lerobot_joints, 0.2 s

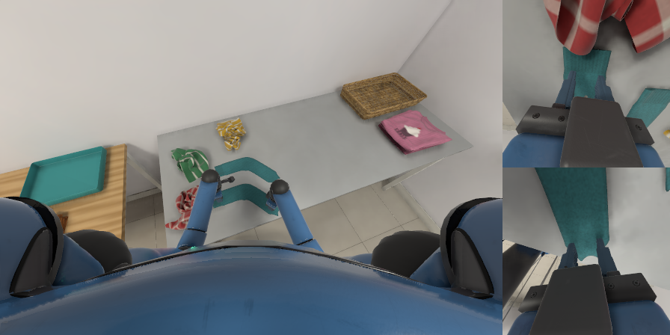R joints -19 -8 99 0 -91 -34, 366 -115 837, 0 0 -100, 80 -60 0, 36. L joints -7 -3 94 0 -92 113, 413 175 837, 0 1 -100, 96 27 0, 37. Torso joints 791. Base. Head 0 60. Camera 97 0 1700, 50 0 -87, 0 -100 0
{"right_j1.pos": -19.3, "right_j2.pos": -8.1, "right_j3.pos": 99.4, "right_j4.pos": 0.2, "right_j5.pos": -91.4, "right_j6.pos": -34.1, "right_grip.pos": 39, "left_j1.pos": -7.2, "left_j2.pos": -2.9, "left_j3.pos": 94.2, "left_j4.pos": -0.3, "left_j5.pos": -91.5, "left_j6.pos": 112.8, "left_grip.pos": 39, "t1.pos": 790.9, "forward.pos": 0.0, "left.pos": 0.0, "turn_left.pos": 0.0, "pan.pos": 0.1, "tilt.pos": 60.0}

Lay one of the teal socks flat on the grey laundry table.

{"right_j1.pos": -20.0, "right_j2.pos": -8.3, "right_j3.pos": 97.6, "right_j4.pos": 0.0, "right_j5.pos": -89.0, "right_j6.pos": -35.4, "right_grip.pos": 39, "left_j1.pos": -7.5, "left_j2.pos": -3.2, "left_j3.pos": 92.5, "left_j4.pos": -0.2, "left_j5.pos": -89.1, "left_j6.pos": 116.6, "left_grip.pos": 39, "t1.pos": 791.0, "forward.pos": 0.0, "left.pos": 0.1, "turn_left.pos": 0.0, "pan.pos": 0.2, "tilt.pos": 60.0}
